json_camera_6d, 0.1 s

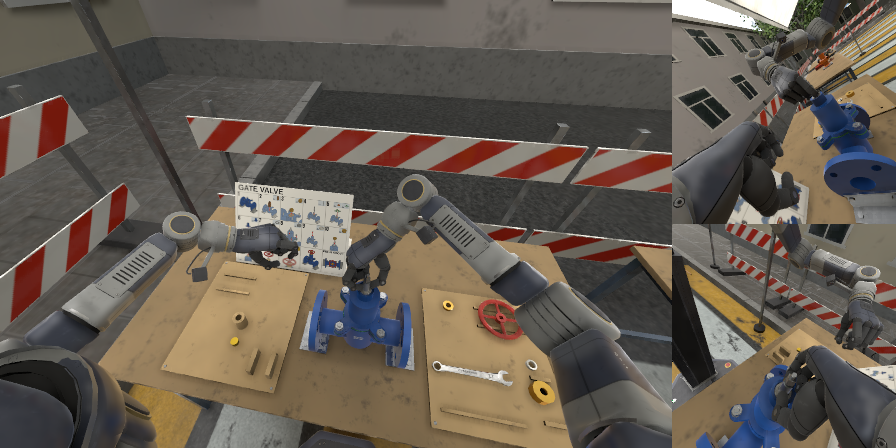R 67 147 575, 6 90 42, -98 12 -12, 4, tips 18 33 106, 18 61 107, 6 44 64, -9 41 58, -21 41 52. L -124 93 642, 44 57 69, -87 45 19, 13, tips 18 -27 107, 17 -67 107, 6 -43 74, -10 -40 66, -22 -39 59. Base. Camera 1515, 0 -71 -70
{"right": {"position": [0.067, 0.147, 0.575], "rotation": [0.163, 0.409, -0.898, -0.985, 0.121, -0.124], "gripper": 0.004, "thumb": [0.018, 0.033, 0.106], "index": [0.018, 0.061, 0.107], "middle": [0.006, 0.044, 0.064], "ring": [-0.009, 0.041, 0.058], "little": [-0.021, 0.041, 0.052]}, "left": {"position": [-0.124, 0.093, 0.642], "rotation": [0.207, 0.688, -0.696, -0.872, 0.453, 0.188], "gripper": 0.013, "thumb": [0.018, -0.027, 0.107], "index": [0.017, -0.067, 0.107], "middle": [0.006, -0.043, 0.074], "ring": [-0.010, -0.040, 0.066], "little": [-0.022, -0.039, 0.059]}, "base": [0.000, 0.000, 0.000]}

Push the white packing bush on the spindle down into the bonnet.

{"right": {"position": [0.068, 0.150, 0.578], "rotation": [0.163, 0.409, -0.898, -0.985, 0.122, -0.124], "gripper": 0.003, "thumb": [0.018, 0.034, 0.106], "index": [0.018, 0.061, 0.108], "middle": [0.006, 0.044, 0.067], "ring": [-0.010, 0.042, 0.060], "little": [-0.021, 0.041, 0.054]}, "left": {"position": [-0.124, 0.093, 0.642], "rotation": [0.207, 0.688, -0.696, -0.872, 0.452, 0.187], "gripper": 0.013, "thumb": [0.018, -0.027, 0.107], "index": [0.017, -0.067, 0.107], "middle": [0.006, -0.043, 0.074], "ring": [-0.010, -0.040, 0.065], "little": [-0.022, -0.039, 0.059]}, "base": [0.000, 0.000, 0.000]}
